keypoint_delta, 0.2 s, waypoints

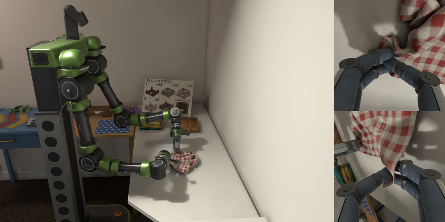R 3 853 1311, 16 67 73, -15 74 -65, 0, tips 0 -3 141, 12 5 144, -12 5 144. L 57 894 1508, 0 100 -4, 2 -4 -100, 0, tips 0 0 140, 12 -2 143, -12 -3 143. Base. Camera 914, 0 38 92, 100 0 0

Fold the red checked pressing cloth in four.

R500500500t500517490i500486492m500486493 L499491503501499498500500498t500485490i500514493m500514493 B500500500
